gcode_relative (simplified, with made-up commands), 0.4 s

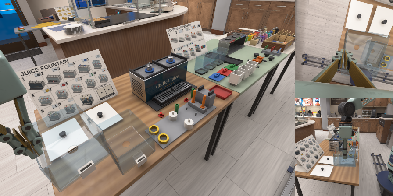R 906 210 236, 1 1 -100, -32 -95 -1, 2. Base. Camera 518 269 558, 39 -69 -61, -89 -45 -6

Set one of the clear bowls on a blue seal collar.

G91 G1 X-10.3 Y-83.1 Z28.8 A-0.2 B0.1 C-0.7 S0.0
